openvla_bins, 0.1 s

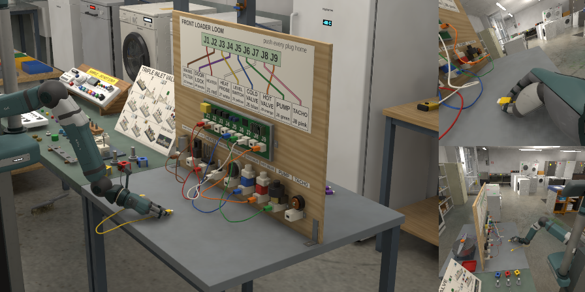R -192 230 2322, 80 33 50, 41 30 -86, 6, tips 15 31 125, 16 60 125, 7 44 68. Base. Camera 995, -1 -94 -33

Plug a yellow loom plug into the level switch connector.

128 128 128 130 130 126 0 128 128 128 128 128 128 128 128 128 128 128 128
